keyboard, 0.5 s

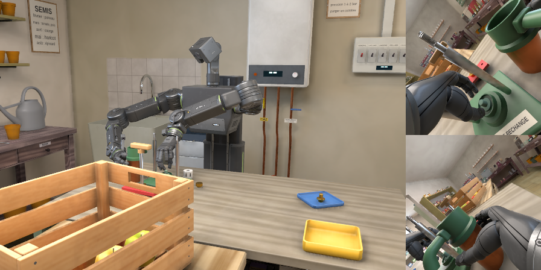R -275 385 1372, 88 7 -47, -47 0 -88, 75, tips 13 -5 104, 17 83 105, 3 83 105, -10 83 102, -23 82 89. L -140 387 1314, 7 98 -18, 52 12 85, 30, tips 12 -16 105, 20 -59 105, 5 -58 106, -8 -34 55, -18 -32 50. Base. Camera 1302, 0 20 98, 100 -1 0

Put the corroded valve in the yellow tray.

L> f12 x19 thumb 0 -8 0 index 0 8 0 middle 0 9 0
